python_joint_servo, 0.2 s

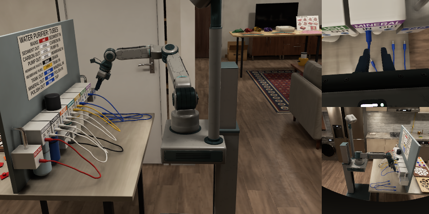R joints 81 63 87 90 -67 62 8, 601 -318 228, 44 0 -90, 1 -100 1, 24. Torso joints 556. Base. Camera 23 1564 768, 10 -94 -33, -100 -9 -4
arm.servo_j([1.414, 1.107, 1.527, 1.566, -1.173, 1.081, 0.136])
arm.gripper.move(0.024)
torso.move(0.556)
base.move(0.000, 0.000, 0.000)

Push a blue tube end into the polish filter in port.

arm.servo_j([1.522, 1.128, 1.563, 1.582, -1.125, 1.118, -0.016])
